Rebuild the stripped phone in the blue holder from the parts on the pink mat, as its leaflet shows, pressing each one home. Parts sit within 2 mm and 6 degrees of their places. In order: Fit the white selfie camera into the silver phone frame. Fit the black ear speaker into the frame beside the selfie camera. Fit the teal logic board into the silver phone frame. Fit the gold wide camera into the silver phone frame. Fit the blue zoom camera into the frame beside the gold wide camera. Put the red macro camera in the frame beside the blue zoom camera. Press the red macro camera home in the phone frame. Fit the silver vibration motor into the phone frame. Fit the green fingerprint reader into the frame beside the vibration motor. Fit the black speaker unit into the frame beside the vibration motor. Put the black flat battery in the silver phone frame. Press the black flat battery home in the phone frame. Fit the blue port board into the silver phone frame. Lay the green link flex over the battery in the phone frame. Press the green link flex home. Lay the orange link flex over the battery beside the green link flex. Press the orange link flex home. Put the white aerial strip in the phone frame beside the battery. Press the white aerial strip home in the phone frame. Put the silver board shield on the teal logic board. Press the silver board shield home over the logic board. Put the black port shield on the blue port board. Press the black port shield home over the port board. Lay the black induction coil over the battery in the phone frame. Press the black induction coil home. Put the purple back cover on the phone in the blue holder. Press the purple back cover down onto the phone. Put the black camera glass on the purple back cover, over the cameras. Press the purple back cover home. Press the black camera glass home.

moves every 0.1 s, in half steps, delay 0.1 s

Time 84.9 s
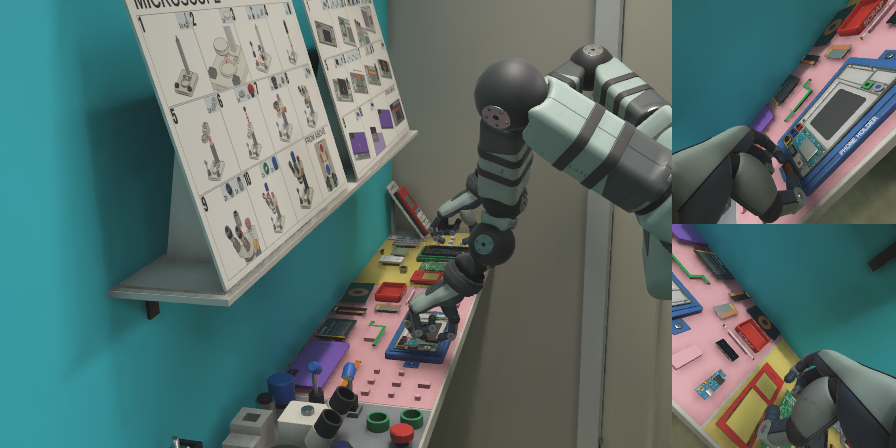C516 R555623626499600499405500530020t514516591i514562591m505536562r491534556e630542652 L537637551501600499596499474009t515477591i515447592m506464555r492466549e559533509

L528498606
L526502597502500501500
L523506581
L518510561i501507497r500499499
L512514539e504530530
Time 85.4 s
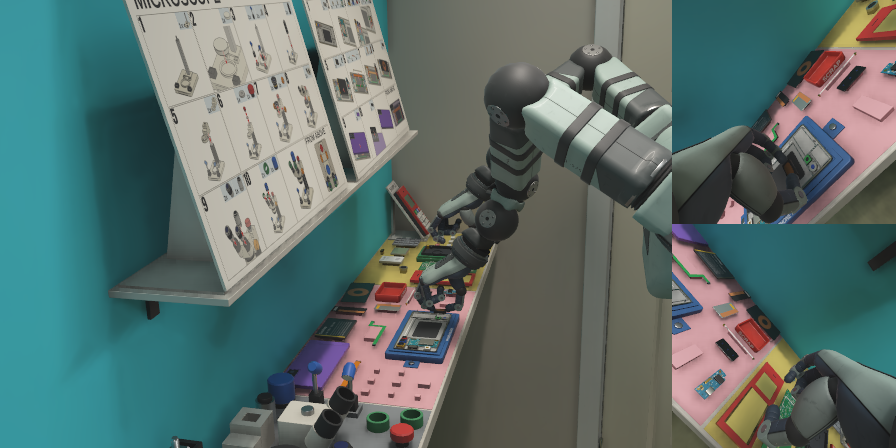C516 R555623626499600499405500530020t514516591i514562591m505536562r491534556e629542652 L543637574501600499597499474009t515476591i515446592m506463553r492465547e565537526

L505512518e494526513
L503506505
hold
hold
hold
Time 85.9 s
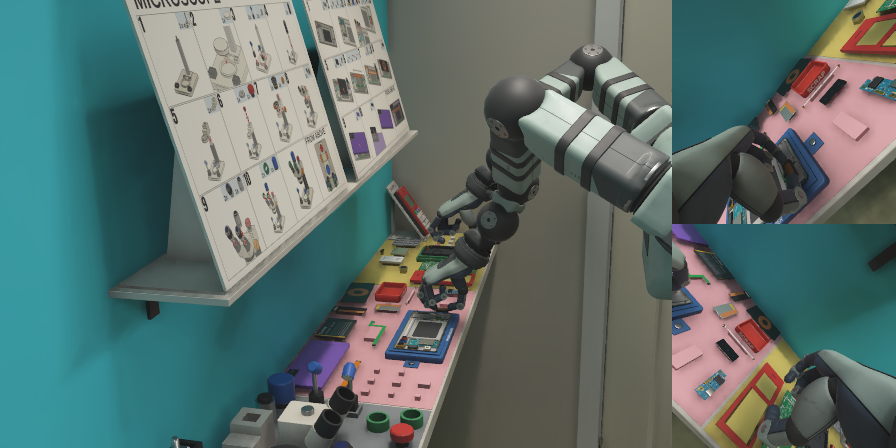C516 R555623626499600499405500530020t514516591i514562591m505536562r491534556e630542652 L545640580501600500597499474009t515476591i515446592m506463553r492464547e566541530

hold
hold
L499498496
hold
L499498496
hold
